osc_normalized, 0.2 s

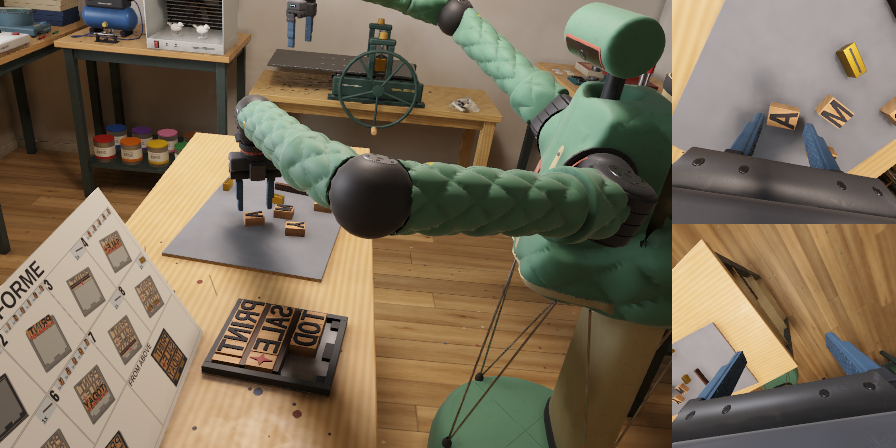R 857 -500 300, 0 0 -100, -22 -98 0, 110. L 793 161 59, -1 0 -100, -90 -43 1, 55. Base. Camera 456 1272 652, 12 -87 -48, -98 -17 8

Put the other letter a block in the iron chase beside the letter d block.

[0.000, 0.000, 0.000, 0.000, 0.000, 0.000, -1.00, -0.003, 0.007, -0.003, 0.000, 0.000, 0.000, 0.01, 0.000, 0.000, 0.000]
